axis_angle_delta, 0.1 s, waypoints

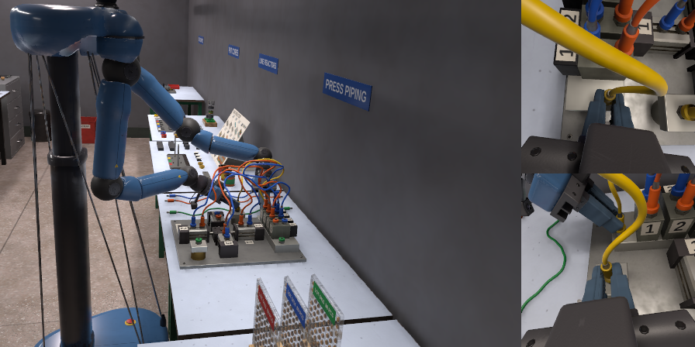R 480 -56 893, 83 11 -55, 14 -99 1, 12. L 599 -60 874, -7 -63 -77, -99 12 -1, 12. Base. Camera 115 -1790 1559, 24 93 -29, 97 -24 7

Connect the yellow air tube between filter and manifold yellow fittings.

right position: 0.0 0.0 -0.5; rotation: -0.12 0.99 0.09 2.8; gripper: 0.0
left position: 0.0 0.0 -0.6; rotation: 0.99 0.08 0.13 2.0; gripper: 0.0
base: 0.0 0.0 0.0
